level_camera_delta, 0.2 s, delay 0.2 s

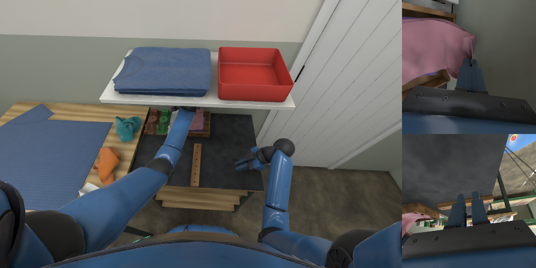R 177 705 318, -60 80 3, -5 0 -100, 15. L -48 673 691, 3 66 75, 3 -75 66, 3. Head 3 54. Camera 794, 0 81 58, 100 0 0

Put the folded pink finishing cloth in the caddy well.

L499504491497503500497 E501500
